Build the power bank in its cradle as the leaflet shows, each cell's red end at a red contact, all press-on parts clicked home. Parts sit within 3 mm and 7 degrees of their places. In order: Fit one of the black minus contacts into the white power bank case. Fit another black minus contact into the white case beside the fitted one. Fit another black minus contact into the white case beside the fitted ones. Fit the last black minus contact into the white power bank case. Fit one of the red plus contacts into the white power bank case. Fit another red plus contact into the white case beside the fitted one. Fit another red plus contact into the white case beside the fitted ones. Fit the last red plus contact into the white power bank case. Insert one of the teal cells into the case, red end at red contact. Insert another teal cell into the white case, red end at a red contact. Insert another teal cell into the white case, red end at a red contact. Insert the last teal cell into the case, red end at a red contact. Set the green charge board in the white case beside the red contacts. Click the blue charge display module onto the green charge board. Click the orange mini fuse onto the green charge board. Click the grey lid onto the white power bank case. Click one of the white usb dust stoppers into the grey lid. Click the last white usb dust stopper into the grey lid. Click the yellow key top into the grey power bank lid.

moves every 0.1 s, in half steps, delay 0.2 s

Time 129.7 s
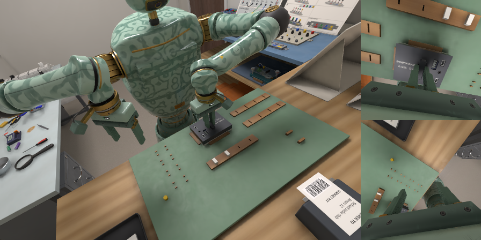C543 R445589328500600500404500527078e374543338 L506619363500600500413500451013e566551400

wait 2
L502508501
L502502501502500501510
L500500500502500501509
hold
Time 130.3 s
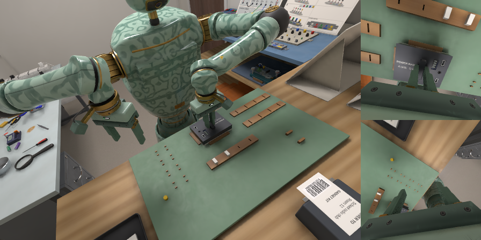C543 R445589328500600500404500527078e374543338 L506620363500600500413500451013e566551400

L499498502
L500494500
L502478497
L504462489e499486502
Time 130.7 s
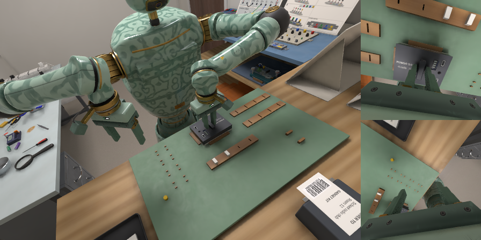C543 R445589327500600500404500527078e374543338 L506620363500600500413500451022e566551400

L512464463
L521476434500500500503
L527488416
L529496413
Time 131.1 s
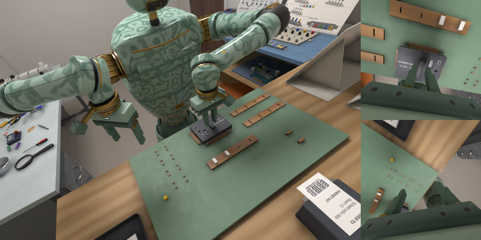C543 R445589327500600500404500527078e374543338 L508614359500600500413500451022e566549400

L528502415
L525506422
L519520442
L512532463
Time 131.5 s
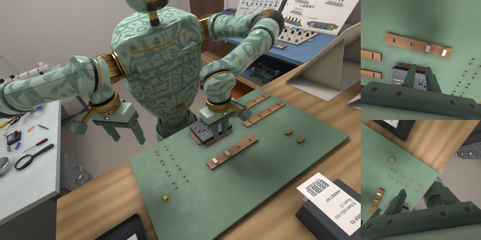C543 R445589327500600500404500527078e374543338 L514612341500600501413500451025e560552395

L505532482
L501524494
L500512500
hold
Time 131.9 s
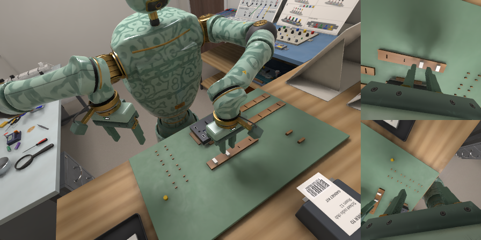C543 R445589327500600500404500527078e374543338 L517618332500600501413500452025e555557392

L501500503498500499500
hold
hold
hold
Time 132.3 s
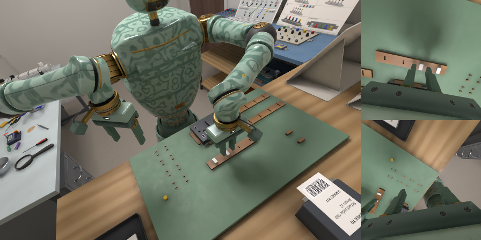C543 R445589327500600500404500527078e374543338 L517620331500600500413500452025e555558392

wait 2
L497510501
L497520501
L497522501
L500514500
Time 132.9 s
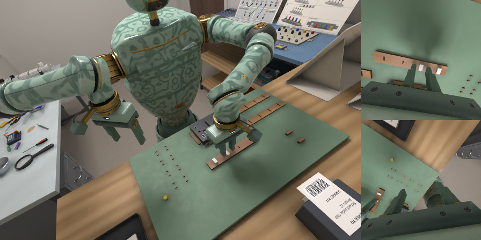C543 R445589327500600500404500527078e374543338 L517621332500600500412500452025e555559392

L499506502
hold
hold
L502500501500500500475
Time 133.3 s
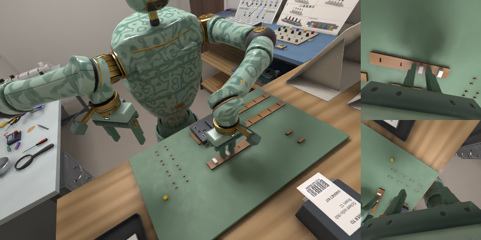C543 R445589327500600500404500527078e374543338 L516624332500600500413500452025e555561392

hold
L500498500
hold
hold
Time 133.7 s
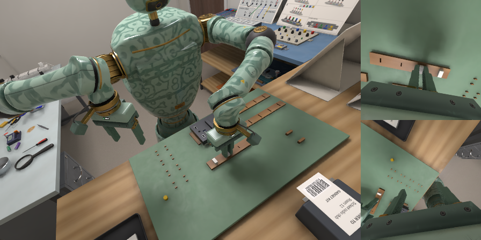C543 R445589327500600500404500527078e374543338 L517624332500600500413500452010e555561392

hold
L498474503
L493446508
L475434527
L455440551
